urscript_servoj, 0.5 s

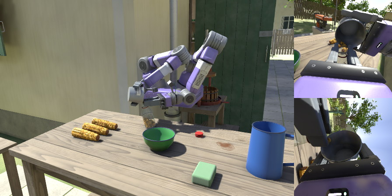R joints -74 93 -65 130 17 -78 135, 532 18 981, 94 34 2, -8 16 98, 81. L joints 25 47 10 125 111 62 -8, 494 57 938, 64 -77 -5, -77 -64 0, 29. Torso joints 194. Camera 1402 572 1252, -84 -47 -27, -48 88 -4
servoj([-1.2914, 1.6239, -1.1330, 2.2636, 0.2970, -1.3539, 2.3528]) # right
rq_move(34) # right
servoj([0.4355, 0.8290, 0.1722, 2.1844, 1.9435, 1.0831, -0.1478]) # left
rq_move(175) # left
set_torso([0.194])

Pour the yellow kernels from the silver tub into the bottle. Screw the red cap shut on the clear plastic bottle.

servoj([-1.2768, 1.6332, -1.1199, 2.2548, 0.3304, -1.3878, 2.3554]) # right
rq_move(60) # right
rq_move(188) # left
